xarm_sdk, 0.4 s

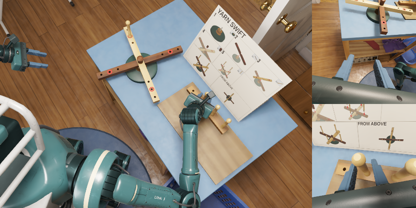R 492 -489 82, 69 -25 -68, -33 -94 0, 34. L 447 218 157, 37 -64 -67, -87 -49 -1, 45. Base. Camera 68 -382 1074, 32 9 -94, 27 -96 0
right.set_servo_cartesian([492.4, -488.7, 82.2, 179.7, -47.3, -19.3])
right.set_gripper_position(259)
left.set_servo_cartesian([446.7, 218.0, 157.2, -179.2, -48.2, -61.0])
left.set_gripper_position(352)
base.move(0.0, 0.0, 0.0)

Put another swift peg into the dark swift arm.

right.set_servo_cartesian([495.8, -489.2, 80.0, 179.8, -47.4, -19.2])
right.set_gripper_position(0)
left.set_servo_cartesian([446.9, 217.7, 157.0, -179.2, -48.2, -61.0])
